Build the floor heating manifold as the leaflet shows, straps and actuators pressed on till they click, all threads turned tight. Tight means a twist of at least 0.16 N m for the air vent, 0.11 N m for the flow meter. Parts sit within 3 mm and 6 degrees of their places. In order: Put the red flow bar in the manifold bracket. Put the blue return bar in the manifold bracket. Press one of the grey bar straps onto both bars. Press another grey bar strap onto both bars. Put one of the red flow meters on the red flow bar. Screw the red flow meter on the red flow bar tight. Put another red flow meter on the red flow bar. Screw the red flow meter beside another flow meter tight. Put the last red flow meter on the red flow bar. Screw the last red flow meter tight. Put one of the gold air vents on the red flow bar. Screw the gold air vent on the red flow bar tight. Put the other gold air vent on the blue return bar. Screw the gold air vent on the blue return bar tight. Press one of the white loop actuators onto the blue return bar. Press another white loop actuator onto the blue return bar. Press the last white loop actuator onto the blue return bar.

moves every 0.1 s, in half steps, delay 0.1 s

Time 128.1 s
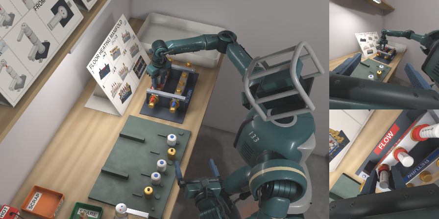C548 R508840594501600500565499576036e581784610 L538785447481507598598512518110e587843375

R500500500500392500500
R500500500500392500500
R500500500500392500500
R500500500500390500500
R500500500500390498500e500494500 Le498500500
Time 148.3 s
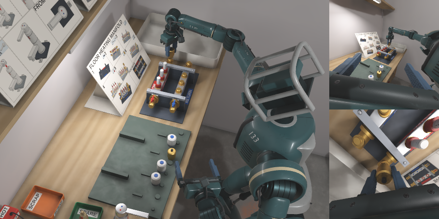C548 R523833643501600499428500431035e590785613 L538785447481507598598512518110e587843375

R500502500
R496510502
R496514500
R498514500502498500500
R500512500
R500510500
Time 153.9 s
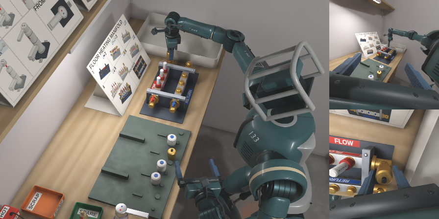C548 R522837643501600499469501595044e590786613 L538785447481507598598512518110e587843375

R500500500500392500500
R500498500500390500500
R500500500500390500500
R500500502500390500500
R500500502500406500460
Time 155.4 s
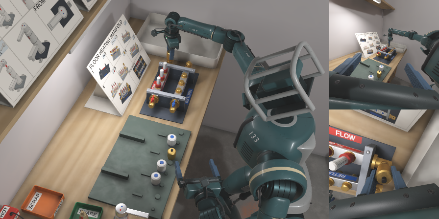C548 R522837643501600499495501600035e590785613 L538785447481507598598512518110e587843375

R500500500500608500500
R500500500500608502500
R500500500500610502500
R500500500500610500500
R500500500500610500500
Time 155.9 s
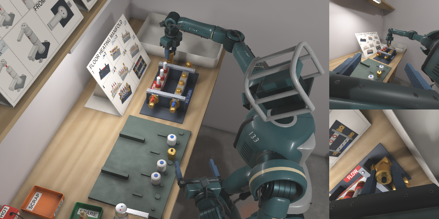C548 R522837643501600499583500555035e590786613 L538785447481507598598512518110e587843375

R500500500500608500500
R500500500500608500500
R500500500500610500500e504494502
R500500500502610500500
R502500500502610500500
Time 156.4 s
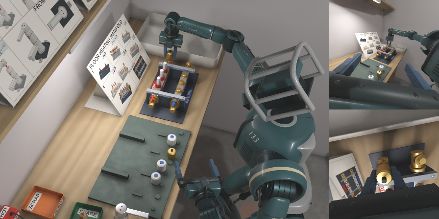C548 R522837643501600499590499456035e590785613 L538785447481507598598512518110e587843375

R502500500500610500500
R500500502500610500500
R500500502502610500500
R500500500502602500500
R500500500500562500500
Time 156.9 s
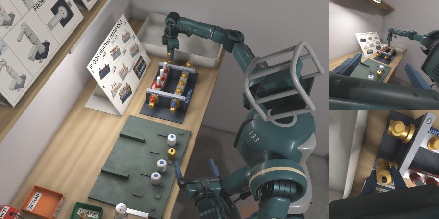C548 R522837643501600499509499400035e590786613 L538785447481507598598512518110e587843375

R500500500500522500500
hold
hold
R500500500500454500510
R500500500500408500509
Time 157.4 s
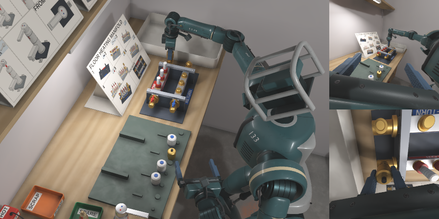C548 R522837643501600499494499400035e590786613 L538785447481507598598512518110e587843375

R500500500502392500500
R500500500502390500500
R500500500500390500500
R500500500500392500500e500492500 Le498500500
R500500500500390500500
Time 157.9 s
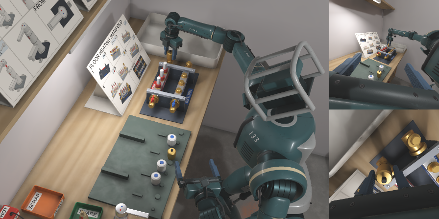C548 R522837643501600499582499443044e590786613 L538785447481507598598512518110e587843375

R500498500500390500500
R500500500500392500500
R500500500500390500500
R500500500500390500500
R500500502500390500500
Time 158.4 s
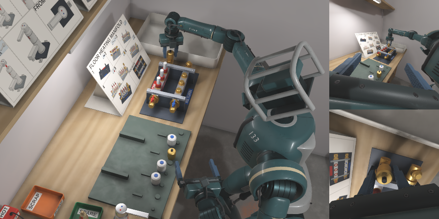C548 R522837643501600499591500542044e590786613 L538785447481507598598512518110e587843375

R500500500500390500500
R500500500500390500500
R500500500502392500500
R500500500500392500500
R500500500500390500500
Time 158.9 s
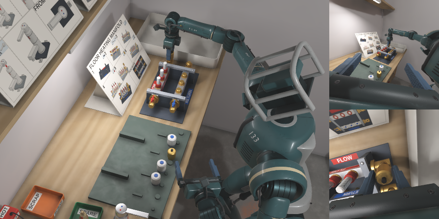C548 R522837643501600499510501599044e590786613 L538785447481507598598512518110e587843375

R500500500500390500500
R500500500500392500500e502494500 Le498500500
R500500500500392500500
R500500500500390500500
R500500500500390500500
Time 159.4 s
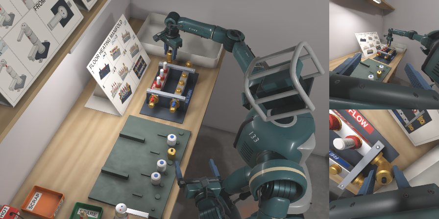C548 R522837643500600499419501559044e590785613 L538785447481507598598512518110e587843375

R500500500500392500500
R500500500500406500460
R500500500500484500460
R500500500500566500488
R500500500500602500500
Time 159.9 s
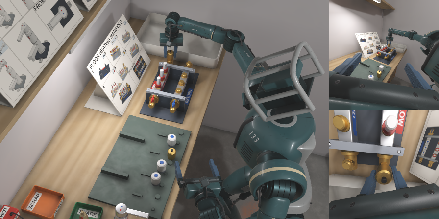C548 R522837643500600499400501507035e590786613 L538785447481507598598512518110e587843375

R500500500500608500500
R500500500500610500500
R500500500500610500500e500494500 Le498500500
R500500500500610500500
R500500500500610500500
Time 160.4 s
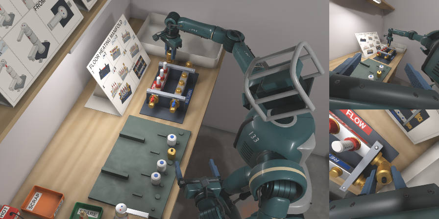C548 R522837643501600499455501589035e590785613 L538785447481507598598512518110e587843375

R500500500500608500500
R500500500500610500500
R500500500500610500500
R500500500500610500500
R500500500500608500500
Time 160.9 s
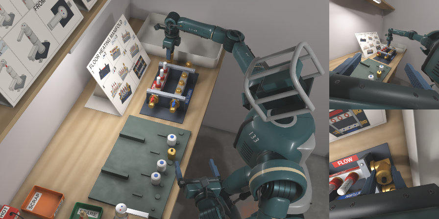C548 R522837643501600499554500584035e590786613 L538785447481507598598512518110e587843375

R500500500500608500500
R500500500500610500500
R500500500500610500500e504494502
R500500500500610500500
R500500500500610500500
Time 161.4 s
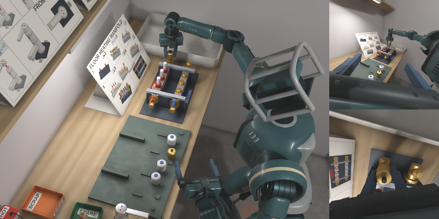C548 R522837643501600499600499496035e590785613 L538785447481507598598512518110e587843375

R500500500500610500500
R500500500500608500500
R500500500502610500500
R500500500502610500500
R500500500500608500500
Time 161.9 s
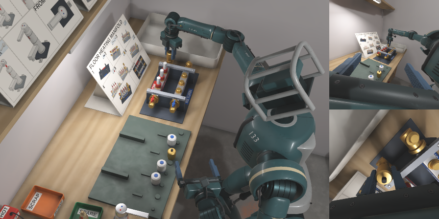C548 R522838643501600499547498412035e590786613 L538785447481507598598512518110e587843375

R500500500500602500500
R500500500502562500500
R500500500500522500500
hold
hold
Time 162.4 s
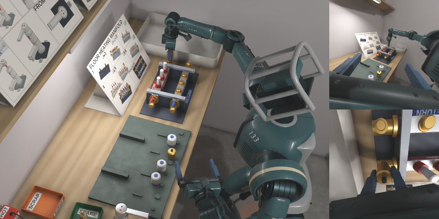C548 R522838643501600499490499400035e590786613 L538785447481507598598512518110e587843375

R500500500500454500510
R500500500502408500509
R500500500500392500500e502494502
R500500500500390500500
R500500500500392500500
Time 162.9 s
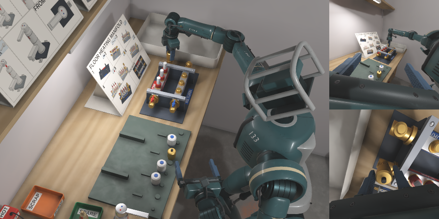C548 R522838643501600499552499415044e590786613 L538785447481507598598512518110e587843375

R500500500500392500500
R500500502500392500500
R500500500500390500500
R500500500500390500500
R500500500500392500500
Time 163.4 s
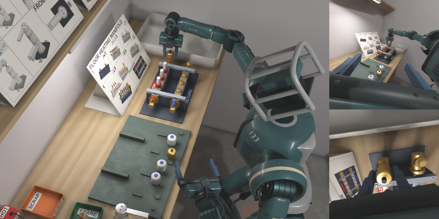C548 R522838643501600499600499502044e590786613 L538785447481507598598512518110e587843376

R500500500500392500500
R500500500500390500500
R500500500500390500500
R500500500500392500500e502494500 Le498500500
R500500500500392500500
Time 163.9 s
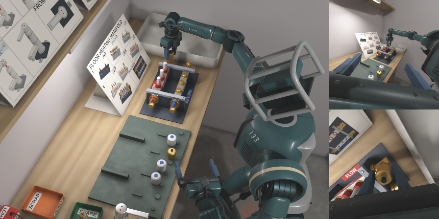C548 R522838643501600499549500587044e590786613 L538785447481507598598512518110e587843375

R500500500500392500500
R500500500500390500500
R500500500500390500500
R500500500500392500500
R500500500500390500500
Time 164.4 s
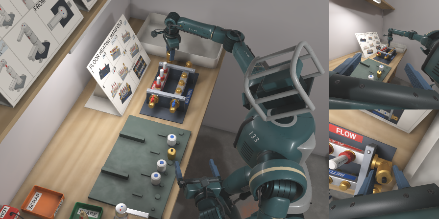C548 R522838643501600499451501587044e590786613 L538785447481507598598512518110e587843375

R500500500500390500500
R500500500500390500500
R500500500500392500500
R500500500500406500460
R500500500500480500460
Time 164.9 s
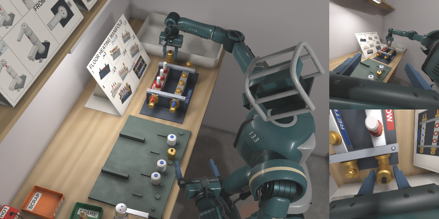C548 R522838643501600499400501503044e590786613 L538785447481507598598512518110e587843375

R500500500500560500489e498494500 Le498500500
R500500500500598500500
R500500500500604500500
R500500500500604500500
R500500500500604500500
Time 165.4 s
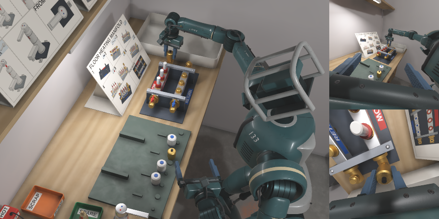C548 R522838643501600499420501561035e590786613 L538785447481507598598512518110e587843375

R500500500500604500500
R500500500500604500500
R500500500500602502500
R500500500500602502500
R500500500500604500500
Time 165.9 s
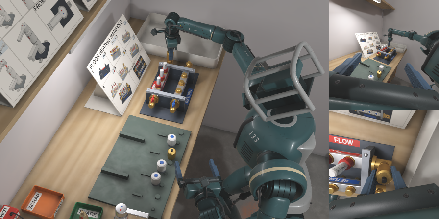C548 R522838643501600499506501600035e590786613 L538785447481507598598512518110e587843375

R500500500500604500500e502494502
R500500500500604502500
R500500500500604500500
R500500500500604500500
R500500500500602500500
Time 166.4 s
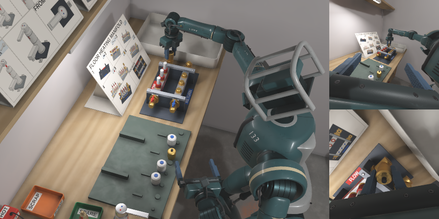C548 R522838643501600499587500550035e590786613 L538785447481507598598512518110e587843376

R500500500502602500500
R500500500502604500500
R500500500500604500500
R500500500500602500500
R500500500502602500500
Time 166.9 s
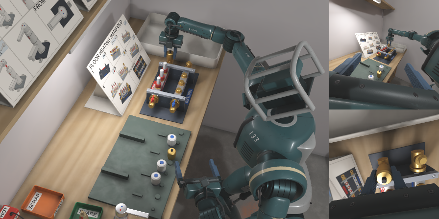C548 R522838643501600499590499456035e590786613 L538785447481507598598512518110e587843376

R500500500500600500500e502494500 Le498500500
R500500500500578500500
R500500500500554500500
R500500500500530500500
hold
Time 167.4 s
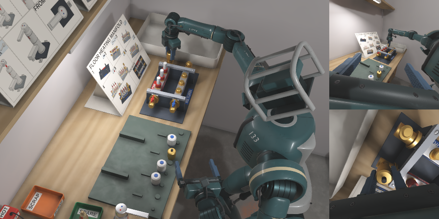C548 R522838643501600499541499409035e590786613 L538785447481507598598512518110e587843376

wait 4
R502502502
hold
hold
hold
R502502502500516500500
R502502502500528500500
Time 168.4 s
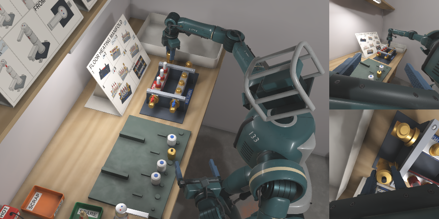C548 R522838643501600499538499408035e590786613 L538785447481507598598512518110e587843376

R500502502500520500500
R500502500500510500500
hold
hold
R500502502500504500510
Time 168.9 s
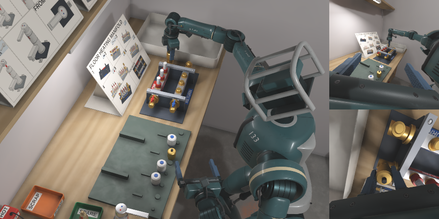C548 R523838643500600499529499404035e591786613 L538785447481507598598512518110e587843376

hold
R498500500
hold
R500494500
R500474500
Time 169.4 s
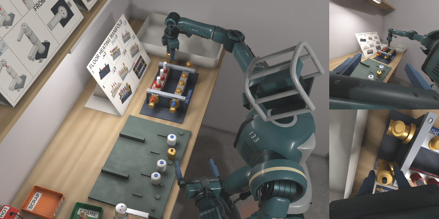C548 R522838643501600499527499404045e590786613 L538785447481507598598512518110e587843376

R500448496500498500507
R500432476500482500500
R501432454500462500500
R501454428500452498500
R502480406500448498500
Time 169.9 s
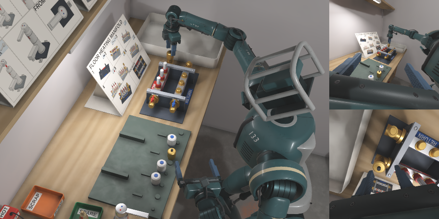C548 R523823636500600499545499411052e593783613 L538785447481507598598512518110e587843376

R503498396500444500500
R503506394500444500500
R501508394498444500500
R501508392498444500500
R503510392498444500500
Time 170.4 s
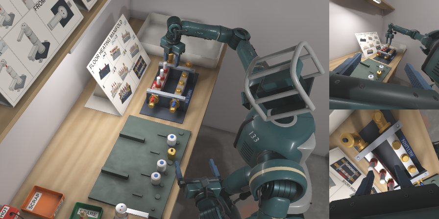C548 R523823608501600500584500446052e595784614 L538785447481507598598512518110e587843376

R503510394498444498500e480494496 Le498500500
R501508394500444498500
R501506394500446500500
R503508396498446500500
R501508396498444500500
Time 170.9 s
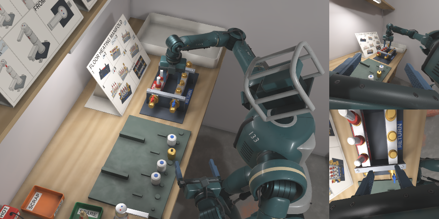C548 R523825578501600501600499496052e587783612 L538785447481507598598512518110e587843376

R501508396498444500500
R503508394498446500500e442494474
R503508394500446500500 Le501498492
R501506396500446500500
R501506396498444500500
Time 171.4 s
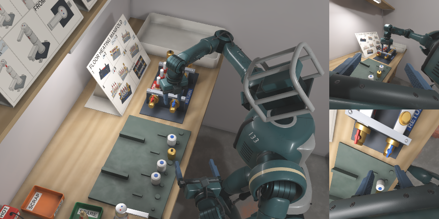C548 R524827552501600501591499542052e574782606 L538785447481507598598512518110e586843375

R501508396498444498500
R503510396500446500500
R503514396500446500500
R502524400500446500500
R502532408500448500500
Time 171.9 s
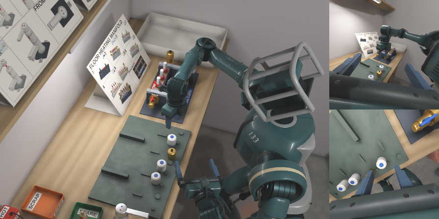C548 R524830520501600501552499586052e551783587 L538785447481507598598512518110e587843375

R502542424498454500500
R500548444498460500500
R499548468498468500500
R499540486500476500500
R500522496500488502500
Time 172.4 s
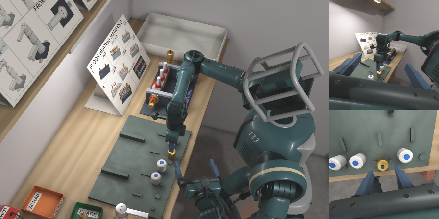C548 R524842504502600500516499599052e543789576 L538785447481507598598512518110e587843375

hold
R500500500
hold
hold
hold
R500520502500500498500
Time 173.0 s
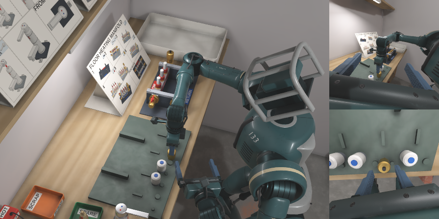C548 R524844504501600500512500599052e543790576 L538785447481507598598512518110e587843375

R498540502
R498546502
R500540500
R500530500e502508502
R500522500
